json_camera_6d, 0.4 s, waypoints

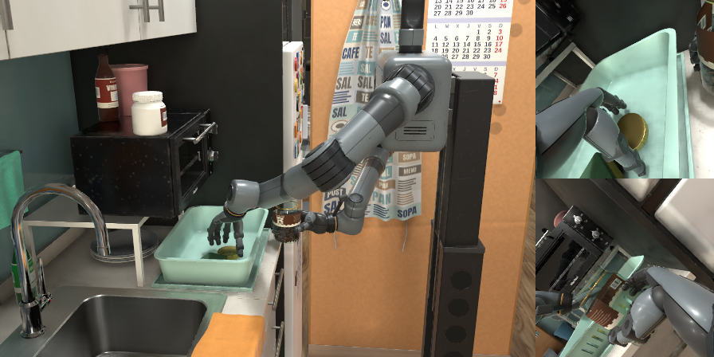R 57 142 1641, -70 23 -68, -72 -20 67, 74, tips 15 3 124, 28 92 125, 6 94 125, -17 94 121. L -109 198 1590, 1 96 29, 55 24 -80, 94, tips 17 9 123, 29 -102 125, 6 -102 125, -18 -102 121. Camera 689, -2 -96 -29
{"right": {"position": [0.057, 0.142, 1.641], "rotation": [-0.016, -0.954, -0.299, -0.717, -0.198, 0.668], "gripper": 0.074, "thumb": [0.015, 0.003, 0.124], "index": [0.028, 0.092, 0.125], "middle": [0.006, 0.094, 0.125], "ring": [-0.017, 0.094, 0.121]}, "left": {"position": [-0.109, 0.198, 1.590], "rotation": [0.836, -0.165, 0.524, 0.549, 0.239, -0.801], "gripper": 0.094, "thumb": [0.017, 0.009, 0.123], "index": [0.029, -0.102, 0.125], "middle": [0.006, -0.102, 0.125], "ring": [-0.018, -0.102, 0.121]}}

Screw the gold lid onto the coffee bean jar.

{"right": {"position": [0.057, 0.141, 1.641], "rotation": [-0.016, -0.954, -0.300, -0.717, -0.198, 0.668], "gripper": 0.059, "thumb": [0.020, 0.048, 0.117], "index": [0.026, 0.064, 0.123], "middle": [0.006, 0.079, 0.124], "ring": [-0.017, 0.087, 0.121]}, "left": {"position": [-0.108, 0.219, 1.596], "rotation": [0.835, -0.164, 0.524, 0.549, 0.239, -0.801], "gripper": 0.094, "thumb": [0.016, 0.009, 0.124], "index": [0.029, -0.102, 0.125], "middle": [0.006, -0.102, 0.125], "ring": [-0.018, -0.102, 0.121]}}
